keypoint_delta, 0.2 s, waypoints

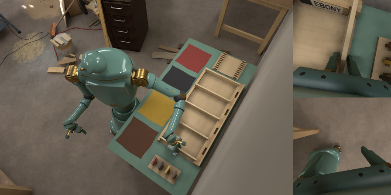R -748 1675 547, 0 100 0, -99 0 12, 110. L 88 1559 357, 30 93 -22, -57 -1 -82, 30. Base. Camera 2396, -8 89 45, 100 9 0

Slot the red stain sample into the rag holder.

R500500500 L500477501
